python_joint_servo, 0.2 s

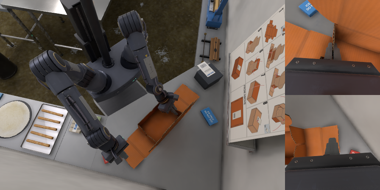R joints -10 20 -23 97 0 37 -17, 543 -292 110, 43 11 -89, 6 -99 -9, 0. L joints -59 50 -42 107 -59 20 100, 544 72 42, 64 21 -74, 31 -95 0, 2. Torso joints 406. Base. Camera 648 -256 948, -32 26 -91, 66 75 -2
right.servo_j([-0.170, 0.347, -0.396, 1.697, 0.005, 0.637, -0.297])
right.gripper.move(0.000)
left.servo_j([-1.031, 0.874, -0.728, 1.869, -1.026, 0.346, 1.743])
left.gripper.move(0.002)
torso.move(0.406)
base.move(0.000, 0.000, 0.000)

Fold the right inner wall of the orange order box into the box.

right.servo_j([0.044, 0.348, -0.289, 1.793, 0.242, 0.387, -0.638])
left.servo_j([-1.059, 0.907, -0.764, 1.874, -1.046, 0.321, 1.791])
left.gripper.move(0.000)
